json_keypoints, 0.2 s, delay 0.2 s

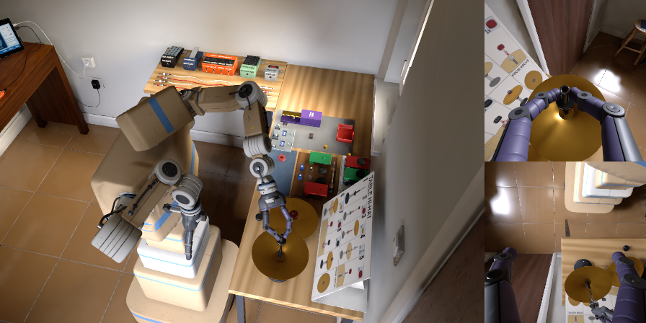R 247 -245 333, 0 0 -100, 0 100 0, 126, tips 0 -74 146, 0 74 147. L 494 -133 248, 43 -63 -64, -82 -57 1, 8, tips 0 12 146, 0 -12 147. Base. Camera 572 -845 1467, -18 62 -76, 97 25 -2
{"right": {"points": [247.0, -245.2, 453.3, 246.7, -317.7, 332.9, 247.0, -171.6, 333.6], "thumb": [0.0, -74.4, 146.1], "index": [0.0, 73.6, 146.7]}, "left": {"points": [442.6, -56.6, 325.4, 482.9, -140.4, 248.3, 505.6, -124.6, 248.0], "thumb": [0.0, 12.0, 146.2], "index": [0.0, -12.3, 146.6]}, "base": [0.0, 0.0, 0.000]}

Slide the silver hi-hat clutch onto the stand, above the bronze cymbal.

{"right": {"points": [246.9, -244.9, 453.3, 246.7, -317.6, 333.1, 246.9, -171.5, 333.5]}, "left": {"points": [442.6, -56.9, 315.0, 486.1, -138.2, 237.6, 502.5, -126.8, 237.4], "thumb": [0.0, 6.9, 144.3], "index": [0.0, -5.2, 144.2]}}
